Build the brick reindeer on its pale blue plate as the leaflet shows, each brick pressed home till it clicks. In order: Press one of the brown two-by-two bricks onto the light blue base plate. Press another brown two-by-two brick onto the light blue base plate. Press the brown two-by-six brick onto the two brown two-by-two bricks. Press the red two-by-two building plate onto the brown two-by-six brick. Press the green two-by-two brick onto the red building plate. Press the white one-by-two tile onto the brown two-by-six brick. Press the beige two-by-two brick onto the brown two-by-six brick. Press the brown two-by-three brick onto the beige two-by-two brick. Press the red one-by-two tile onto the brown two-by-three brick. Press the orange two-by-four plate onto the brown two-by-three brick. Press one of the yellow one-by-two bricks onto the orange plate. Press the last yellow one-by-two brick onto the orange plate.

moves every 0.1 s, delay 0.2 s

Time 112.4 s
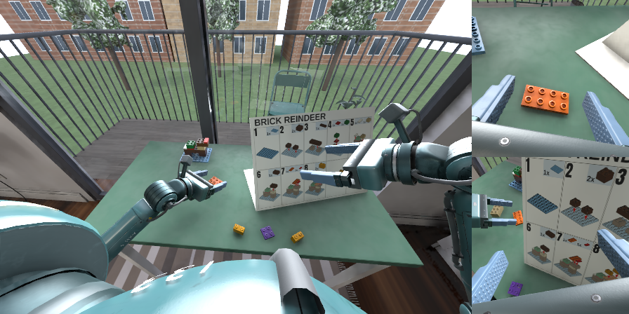C541 R549567318446556563573495568110e606594245 L481613344551550570581500441083e405606252

L504513505
L504514505
L503510504500500500492
L501506502
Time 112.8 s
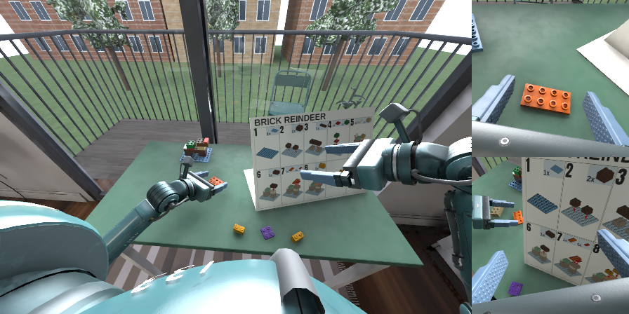C541 R549567318446556563573495568110e606594245 L481616345551550570581500441083e406607252

L500503501
hold
hold
L500500500500500500460
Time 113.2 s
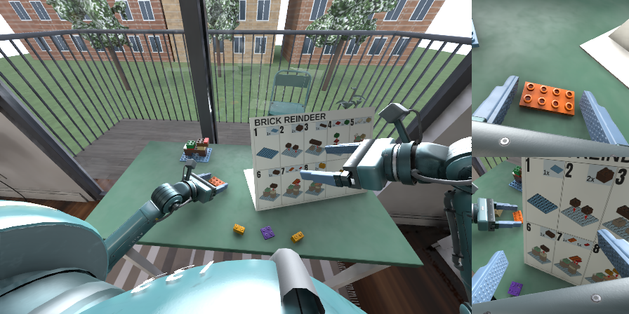C541 R549567318446556563573495568110e606594245 L482619346551550570581500441075e407608252

L500500500500500500460
L500500500500500500460
L500500500500500500490
L500498500500500500490
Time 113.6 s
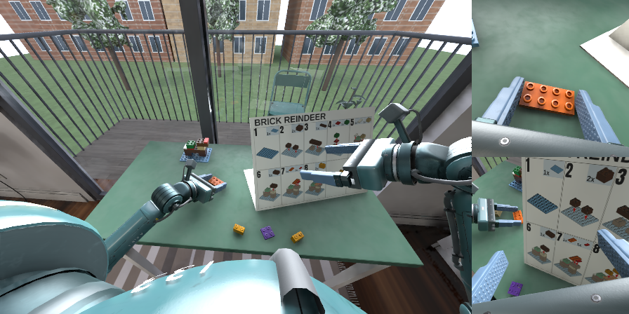C541 R549567318446556563573495568110e606594245 L482619346551550570581500441063e407608252

L500490499500502500490
L499479499500504500500
L498466501500510500500
L497457503500516500500
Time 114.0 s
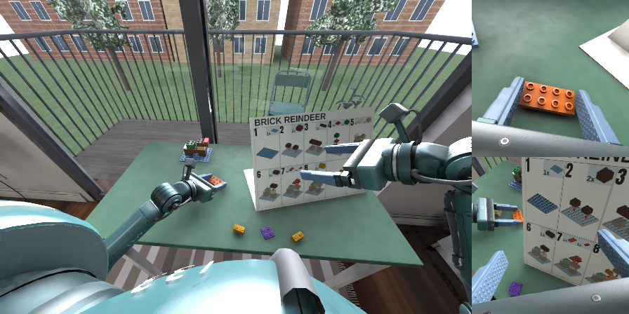C541 R549567318446556563573495568110e606594245 L482618346552550570580500440062e406607252

L494457508500518500500
L491462513500519500500
L488471521500519500500
L484480527500518499500
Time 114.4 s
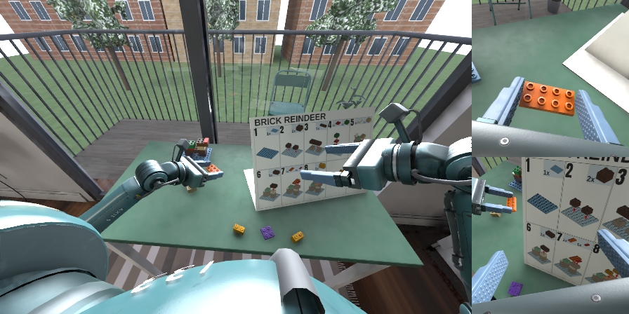C541 R549567318446556563573495568110e606594245 L481601348564550558567500426062e394595265

L482487531500518499500
L482492532500518499500
L483493533500518499500
L482494533500518500500
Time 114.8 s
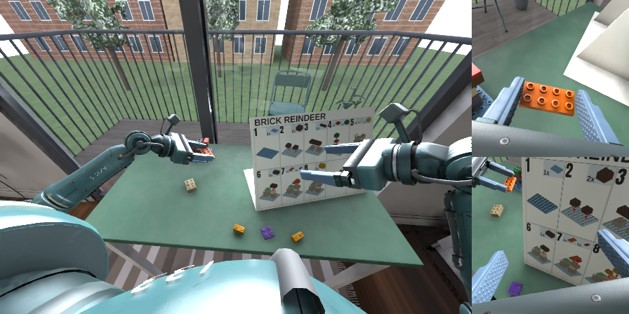C541 R549567318446556563573495568110e606594245 L474592359577551539545500411062e389582278

L481494534501518501500
L481495534501518501500
L485500531500515500500
L489506526500512500500
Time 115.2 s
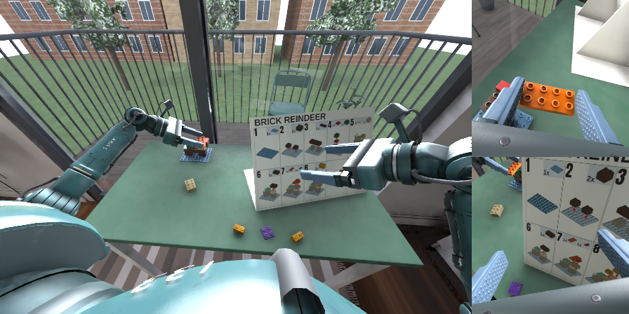C541 R549567318446556563573495568110e606594245 L466589373585550517519500402062e399581294

L491511523500510501500
L495513516500508501500
L501515508500506501500
L503514502
